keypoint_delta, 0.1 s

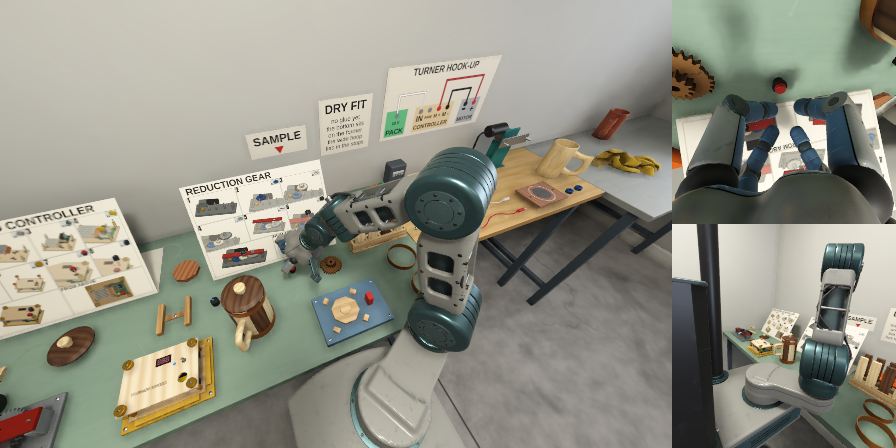R -135 620 472, -43 84 33, -81 -52 28, 31, tips 0 -25 157, 31 0 157, 0 26 157, -23 0 156. Base. Camera 698, 0 71 70, 100 0 0

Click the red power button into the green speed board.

R488493505518506486522520487t500503499i493500498m500496498r503500499 B500500500
